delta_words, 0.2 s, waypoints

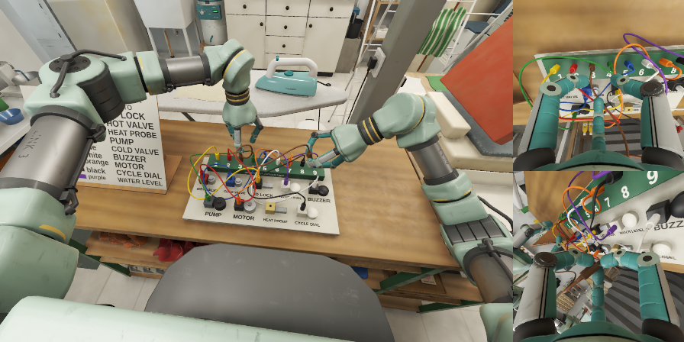R 143 429 381, -70 71 9, 24 36 -90, 11, tips 0 -15 132, 11 6 131, -12 6 132. L -42 446 475, 4 100 2, 93 -4 36, 39, tips 0 29 147, 21 -13 146, -25 -14 147. Base. Camera 1404, 0 78 63, 100 0 0

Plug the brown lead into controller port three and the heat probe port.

R right 0 close 11t500506497i500499500m504493496 L right 44 up 43 near 31 cw 10 tipright 15 close 5t500497500i500500500m503502500 B500500500
